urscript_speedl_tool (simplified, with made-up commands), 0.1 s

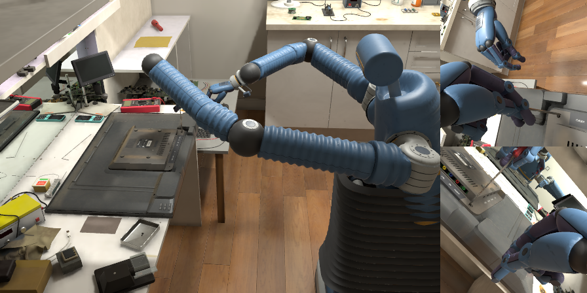R -60 865 1712, -35 94 -1, -94 -35 -4, 1, tips 17 30 144, 15 57 142, 6 34 82, -9 31 70. L -201 785 1595, -13 98 12, -72 -2 -69, 0, tips 17 -51 142, 24 -37 140, 6 -47 143, -9 -36 58. Camera 952, -1 52 85, 100 3 0

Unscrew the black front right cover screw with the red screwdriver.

right: speedl(in_tool([0.001, -0.002, -0.006, 0.00, 0.00, 0.00]), a=5)
right: rq_move(252)
right: set_thumb([0.000, 0.000, 0.000])
right: set_index([0.000, 0.000, 0.000])
right: set_middle([0.000, 0.000, 0.000])
right: set_ring([0.000, 0.000, 0.000])
left: speedl(in_tool([0.007, -0.001, -0.006, -0.03, 0.01, -0.17]), a=5)
left: rq_move(255)
left: set_thumb([0.000, 0.000, 0.000])
left: set_index([0.000, 0.000, 0.000])
left: set_middle([0.000, 0.000, 0.000])
left: set_ring([0.000, 0.000, 0.000])
